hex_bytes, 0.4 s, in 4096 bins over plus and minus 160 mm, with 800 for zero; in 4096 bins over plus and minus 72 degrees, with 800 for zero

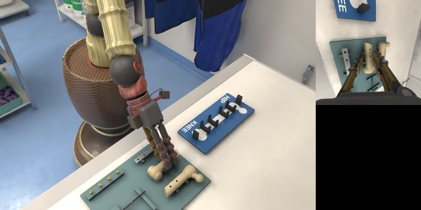R 22 685 455, 37 83 -41, 56 -55 -61, 36. Base. Camera 730, 0 72 70, 100 0 0

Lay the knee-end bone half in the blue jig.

7F68007FE8057FD7FEFF6800800800
